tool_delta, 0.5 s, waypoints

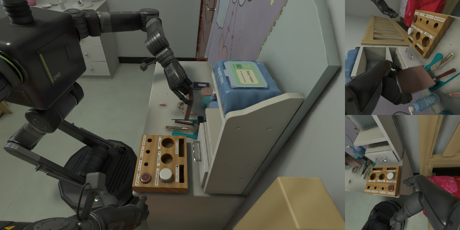R -127 475 188, -27 62 74, 86 49 -10, 96, tips 15 -12 123, 21 106 124, 4 106 125, -13 107 122, -28 104 102. L 62 453 570, 66 75 3, 0 -4 100, 50, tips 15 -7 124, 15 -99 125, 6 -45 63, -10 -43 56, -22 -42 51. Base. Camera 639, 0 71 71, 100 0 0

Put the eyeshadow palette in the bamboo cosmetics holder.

R500500500 L527390490501488502485t500485499i500515502m500500500r500500500l500500500 B500500500
